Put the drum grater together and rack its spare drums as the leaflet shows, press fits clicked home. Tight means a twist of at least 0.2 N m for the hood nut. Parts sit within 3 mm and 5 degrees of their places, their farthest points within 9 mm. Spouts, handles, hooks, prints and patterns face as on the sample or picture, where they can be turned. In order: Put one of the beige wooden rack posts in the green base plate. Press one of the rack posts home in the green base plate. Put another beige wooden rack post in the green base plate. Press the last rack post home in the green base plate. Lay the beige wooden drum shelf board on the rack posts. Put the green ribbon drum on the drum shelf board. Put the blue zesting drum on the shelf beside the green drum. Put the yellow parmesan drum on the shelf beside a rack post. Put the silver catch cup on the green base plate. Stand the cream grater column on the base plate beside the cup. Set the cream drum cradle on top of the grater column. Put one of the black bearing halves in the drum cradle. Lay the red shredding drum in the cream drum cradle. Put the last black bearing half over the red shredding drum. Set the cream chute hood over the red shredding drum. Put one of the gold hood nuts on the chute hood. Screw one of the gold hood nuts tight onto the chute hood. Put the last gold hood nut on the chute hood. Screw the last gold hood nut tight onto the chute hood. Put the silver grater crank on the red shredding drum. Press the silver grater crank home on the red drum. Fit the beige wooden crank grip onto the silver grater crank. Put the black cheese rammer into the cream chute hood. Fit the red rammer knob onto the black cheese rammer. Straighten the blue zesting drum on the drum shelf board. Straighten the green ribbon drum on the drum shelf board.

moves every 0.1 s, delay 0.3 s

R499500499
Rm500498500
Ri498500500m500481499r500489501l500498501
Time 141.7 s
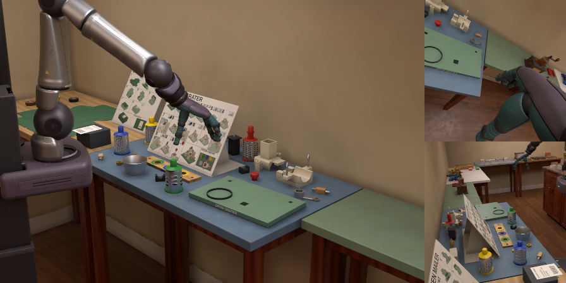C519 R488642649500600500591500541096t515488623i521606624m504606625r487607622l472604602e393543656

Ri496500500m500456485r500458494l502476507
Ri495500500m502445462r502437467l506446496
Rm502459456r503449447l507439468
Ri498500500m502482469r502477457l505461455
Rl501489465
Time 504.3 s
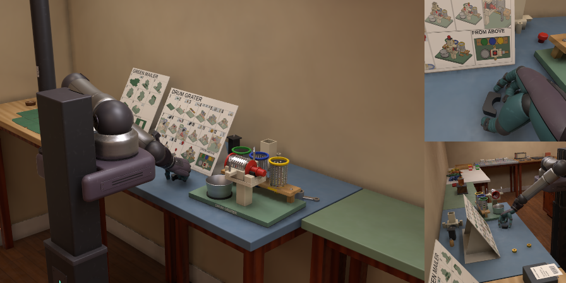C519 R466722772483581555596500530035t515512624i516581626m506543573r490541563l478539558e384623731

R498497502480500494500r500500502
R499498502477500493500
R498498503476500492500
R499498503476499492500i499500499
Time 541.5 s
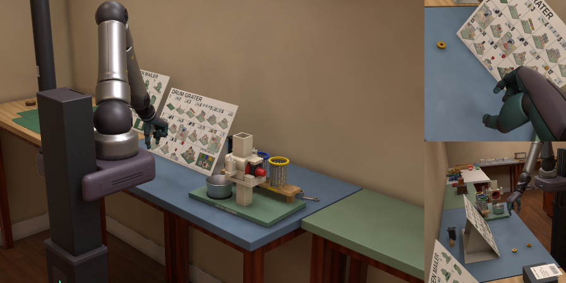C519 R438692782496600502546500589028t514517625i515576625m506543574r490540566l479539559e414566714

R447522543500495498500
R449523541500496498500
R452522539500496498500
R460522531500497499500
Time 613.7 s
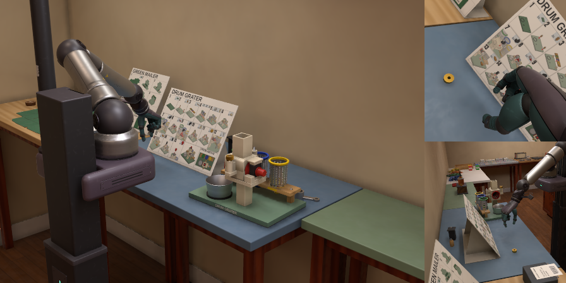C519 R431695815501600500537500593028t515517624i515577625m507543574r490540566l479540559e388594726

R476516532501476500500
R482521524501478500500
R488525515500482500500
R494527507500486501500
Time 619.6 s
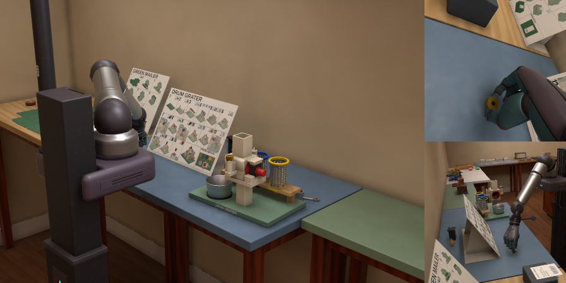C519 R417722832500600500485500599011t515527624i515562626m507544569r490540561l479540555e407614739

R503486496500499500500
R508480490t502515496m500500497l500501498
R518475482500497501500
R528474472500496501500m500501498r499501499l500501499e524460493
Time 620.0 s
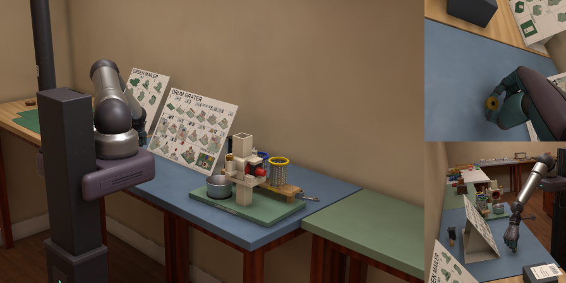C519 R417721832500600500485500599011t515527624i516562626m507544565r490541558l479541553e407612739

R538474464500494500500e533456491
R543475457500493500500e536456489
R546476454500492500500r500502499e538458486
R548476452500492500500e536463485
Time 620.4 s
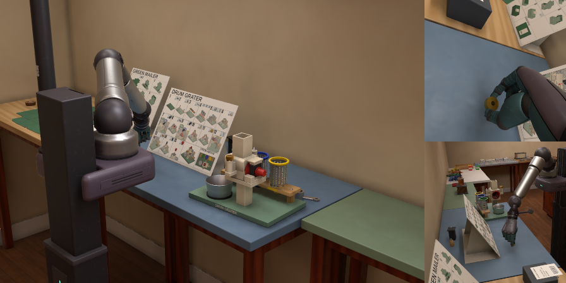C519 R424713825500600500481500598011t515527624i516562626m507545563r490542556l478542551e414600737

R548477452500492500500
R548477452500492500500
R549477453500492500500
R549477453500492500500e527476482
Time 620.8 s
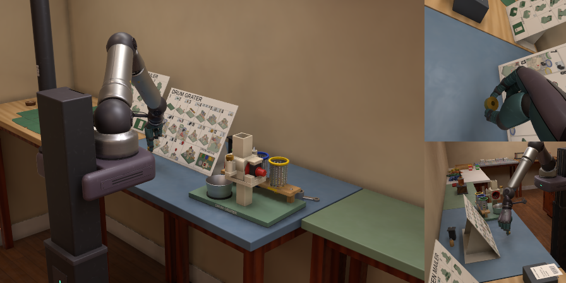C519 R440705811500600500472500596011t515527624i516562626m507545563r490543556l478542551e427587732

R549477453499492500500e524479483
R548477452499492500500t503515496i501486495e522481483
R548477453499492500500e523482482
R549478452500492500500e524484482
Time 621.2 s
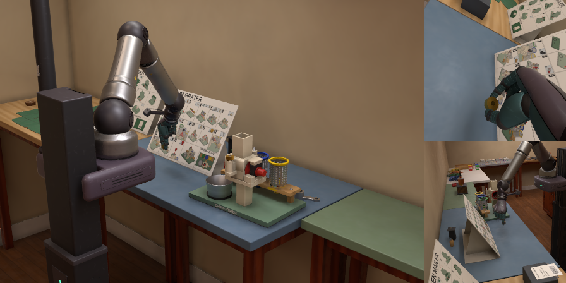C519 R456698795500600501464500593011t515527624i516562626m507545563r490543556l478542551e436578726

R549478453500492500500e524486482
R549477453500492500500e523488483
R548477453499492500500e523490483
R548477453499492500500e523492483
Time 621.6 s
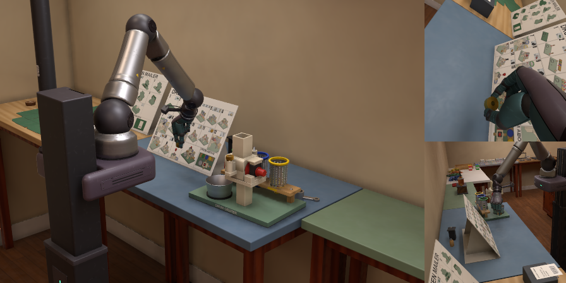C519 R472691780500600501456500590011t516527624i515562626m507545563r490543556l478542551e444572720

R548477453499493500500e523494484
R549477453500493500500e523495485
R549477453500493500500e524497486
R549477452500492500500e525499486
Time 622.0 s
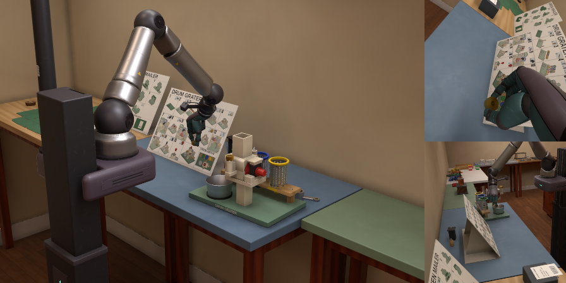C519 R487683765500600500448500585011t516527624i515562626m507545563r490543556l478542551e452568714

R548477452500492500500e526501486
R549477453500492500500e527503486
R548478453500492500500e528505486
R548478453499492500500e529507486
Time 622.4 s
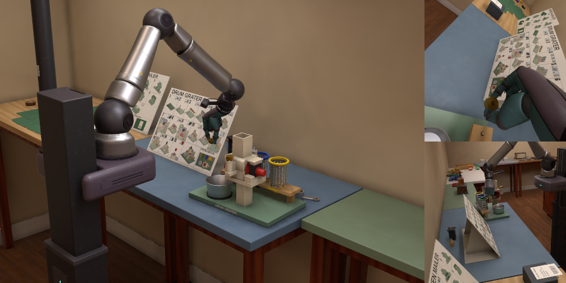C519 R503676750500600500441500580011t516527624i515562626m507545563r490543556l478542551e459567709

R548478453499493500500t500516496e530508486
R548477453500493500500e531510486
R546480455500493500500
R542484459500493500500
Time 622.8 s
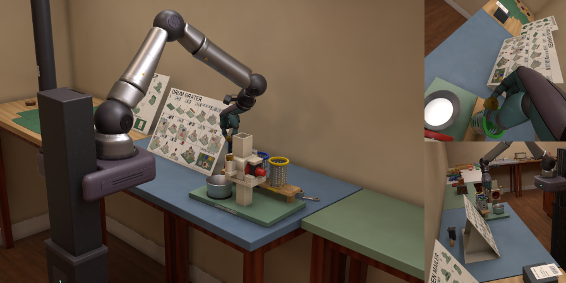C519 R519669735501600500434500575011t516527624i515562626m507545563r490543556l478542551e468569704

R533492467500494500500
R523500477
R512505486500498500500
R505507493
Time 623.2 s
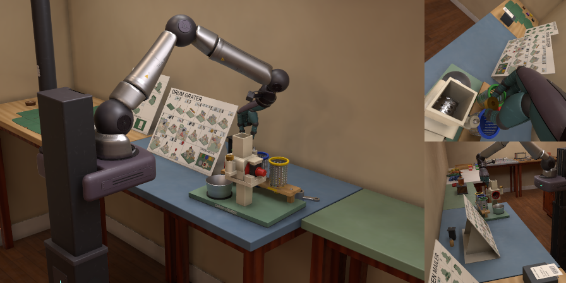C519 R533663722500600500428500570011t515527624i515562626m507545563r490543556l478542551e478572699

R501506497
hold
hold
hold
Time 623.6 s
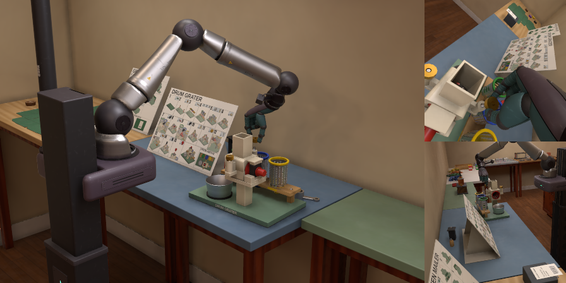C519 R537665718500600500427500568011t515527624i515562626m507545563r490543556l478542551e481574698

hold
hold
hold
R499499500
hold
R498500500
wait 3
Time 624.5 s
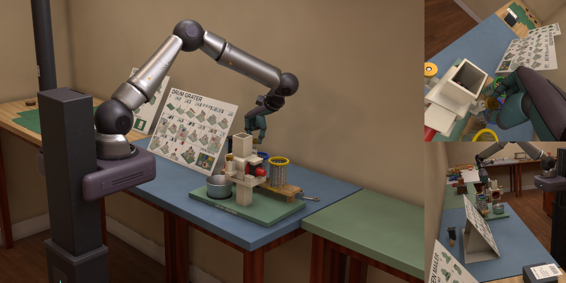C519 R537666718500600500427500568011t515527624i515562626m507545563r490543556l478542551e481575698

hold
R499501499
R498502499
R498504499
R498506499
R498507500
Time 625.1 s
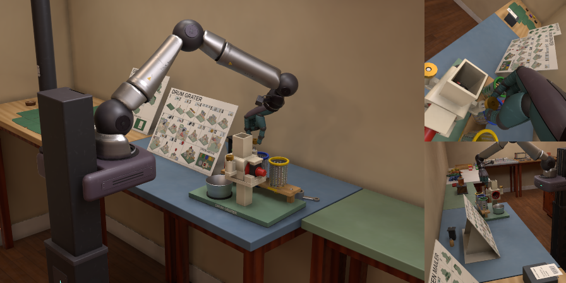C519 R536666719500600500427500568011t515527624i515562626m507545563r490543556l478542551e481575698

R498507499
R498506499
R499506499
R499506499e501505505
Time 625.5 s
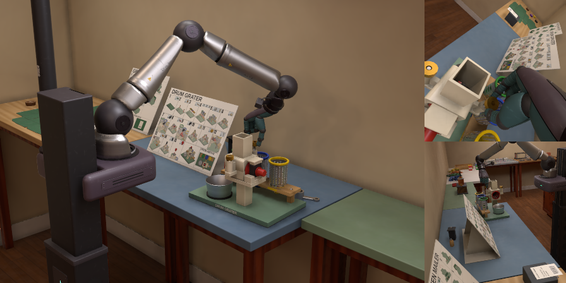C519 R536669719500600500427500568011t515527624i515562626m507545563r490543556l478542551e482575698

R499505499
R499503499
hold
hold
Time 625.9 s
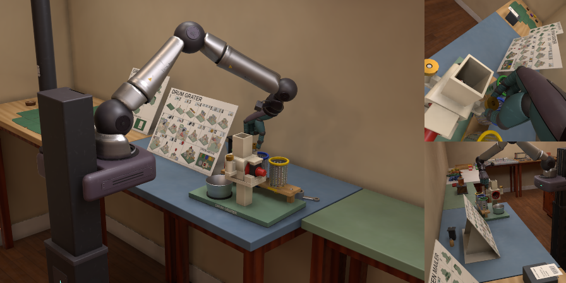C519 R536671719500600500427500568011t515528624i515562626m507545563r490543556l478542551e482576699

Rt501510497i501490497
Rt500502500i500498500
Rt500498500i500501500
Rt500496500i500503500
Rt501494500i500508500m500500501r500499501l500500501
Rt501491500i500513499m500499505r500498504l501498503
Rt501495500i500509499m499499506r500499503l501497504
Rt500498500m499500506r500498506l500499504
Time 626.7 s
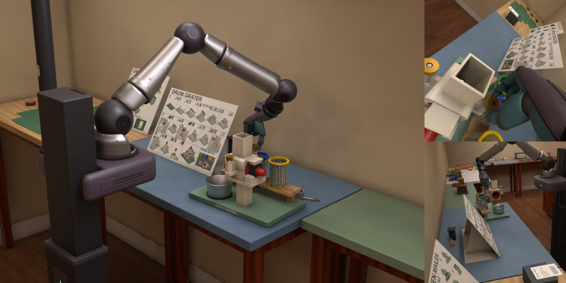C519 R536671719500600500427500568016t514525624i515565626m507545563r490543556l478542551e482577699

Ri500499500m500500506r500500504l500500503
Ri500499500m500500505r500500504l500500503
R500498499r500500502
R499495499m500500502r500500502l500500502
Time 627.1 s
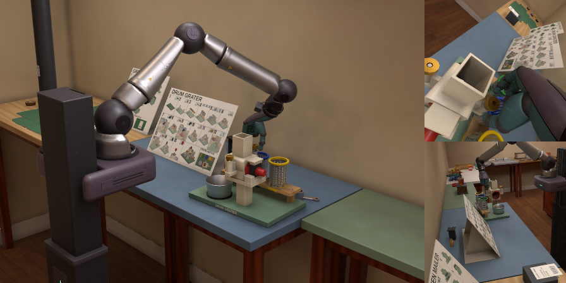C519 R536671719500600500427500568026t515519624i515575625m506544569r490541561l478540556e482577699

R499490499r500500502
R499483499r500500502l501500501
R499478499r500499501
R499479499
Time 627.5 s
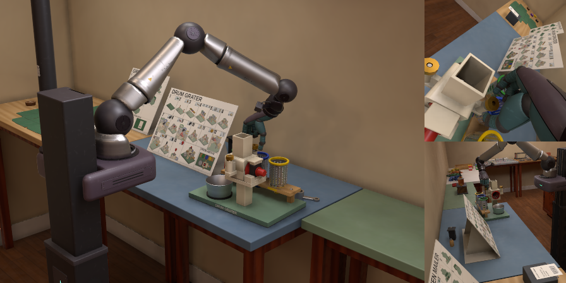C519 R536671719500600500427500568025t515519625i515574625m506544574r490541564l478540558e482576699

R499483499
hold
hold
hold
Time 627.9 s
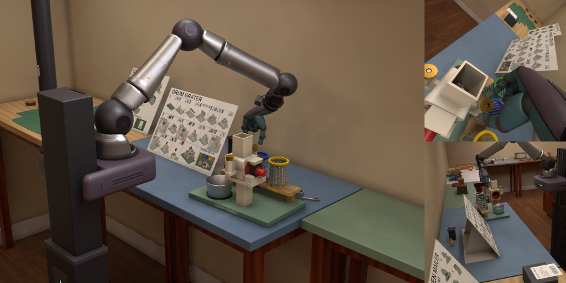C519 R536665718500600500427500568025t515519625i515574625m506544574r490540566l479540559e480573698

hold
Rt501501500i500502500
Rt521511500i501509501m500498508r500500502l500499501
Rt545532490i503538494m498516537r499503524l500498508
Rt551552473i506557480m497563550r495536552l495511534
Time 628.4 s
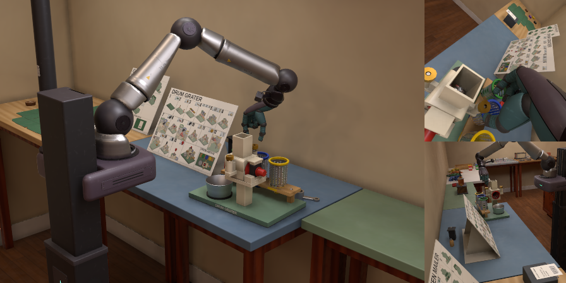C519 R536663719500600500427500568025t515519625i515575625m506544574r490540566l479540559e480573698

Rt530563458i509553474m498606519r493589539l485550543
Rt503562453i508528482m500589493r494595510l480579518
Rt495543462i505509492r497568480l485570492
Rt492515486i502504496r500517490l493533486
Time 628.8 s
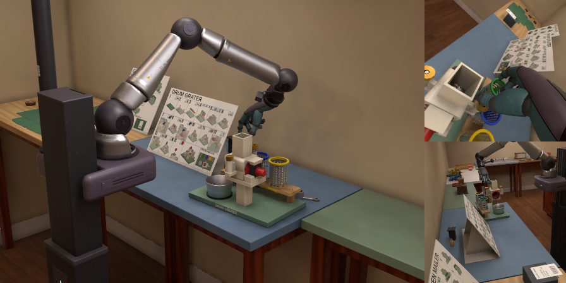C519 R537663720501600501427500568040t559561612i521630609m503603627r486575619l475551595e480573698

R500500500t498498501i497489510m500493505l500510492
Rt498482510i491457525m499447519r501472515l502491507
Rt488468512i491425526m501406496r504425505l509452514
Rt476458505i497421511m502412462r506410468l516424491
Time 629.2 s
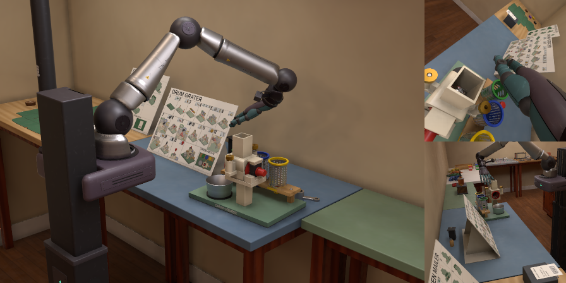C519 R535663718500600500427500568026t557601577i525638602m504647608r483636605l459618590e479573697

Rt471461495i501448499m502450454r506436451l515436466
Rt480473494i501480496l514470461
Rt488485495i500496499l505495476
Rt493497497i500498499m500499494r500499494
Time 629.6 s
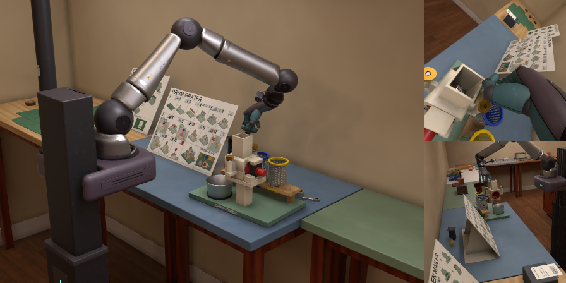C519 R536663719500600500427500568000t534560586i518553626m505546586r489543584l473543584e480573698

Rt498498499m500500495r500500495l500500496
R500500500500501502500t498499499l500500498
R502502501501503504500i500499500
R506505503503506508500i500501500
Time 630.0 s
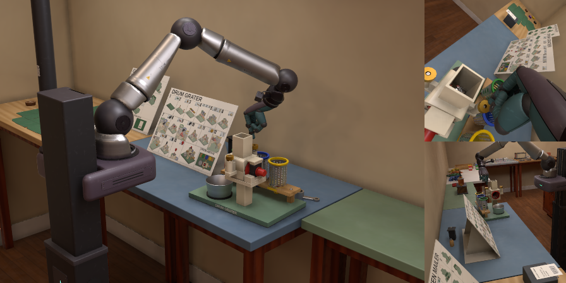C519 R536663719500600500427500568000t523546581i518547624m506543576r490540567l478538561e480573698

R509507504504509511500i500499500
R511509504505511515500i499500500
R511510505505512516500i499502501
R511512506505513517500i500501500
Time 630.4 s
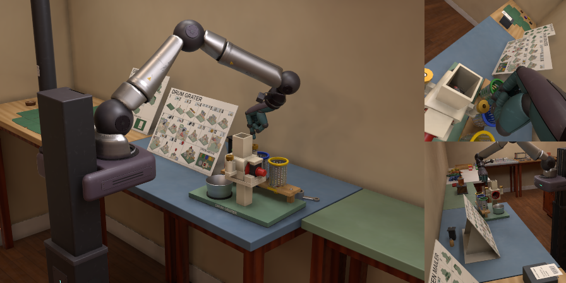C519 R537664720493600503431493572000t521544580i518546624m506543575r490540566l478538559e484576697

R510513506505512516500
R508513504505510513500
R506513503504507510500e515522495
R503510501
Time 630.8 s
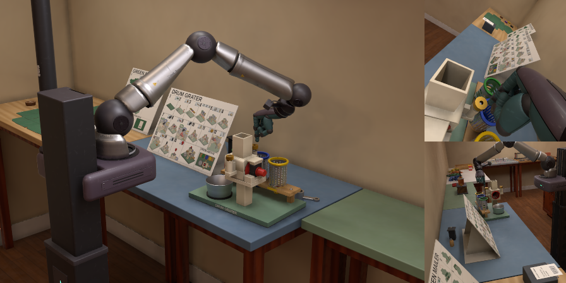C519 R540668722476596510444478580000t521544580i518546624m506543575r490540566l478538559e493585693

R501508501501502503500
hold
hold
R499500499
